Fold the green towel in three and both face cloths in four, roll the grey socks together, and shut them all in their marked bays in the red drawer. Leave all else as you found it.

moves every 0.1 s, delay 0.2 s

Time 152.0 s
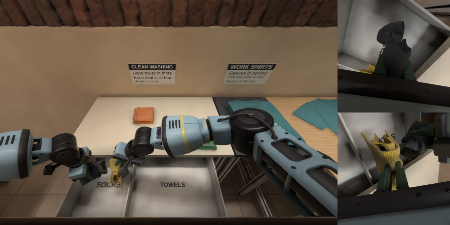C543 R446635312440580500420440500010e552567305 L414648307500600500472500596022e363552265 E500544

R532527502500500491500 L501520497
R533524502500500491500 L501519497
R531525502500500491500 L502519494
R528525501500500491500 L503518492
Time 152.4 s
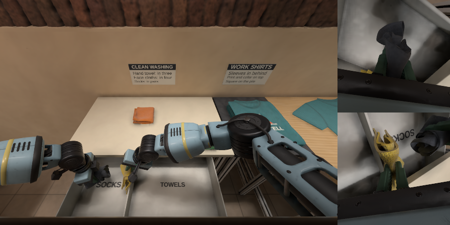C543 R457650312451587500413451500010e555570304 L414659306500600500472500596022e366558268 E500544

R527525502500500491500e503503500 L503518490e504507504
R524525503500500491500e501503499 L503518489
R522526503500500492500e499506498 L503518489
R518525501500500493500 L503518489
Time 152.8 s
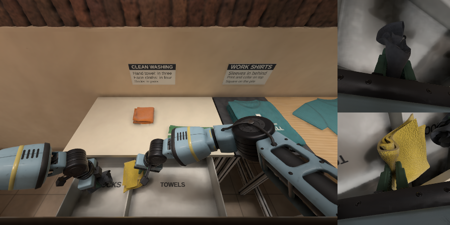C543 R468659313460592500408460500010e558572304 L415666303500600500472500596022e367560270 E500544

R515523502500500494500 L503518489
R513523501500500494500 L503517489
R512522501500501494510 L504516490500500500521
R509514501500500495505 L502509494
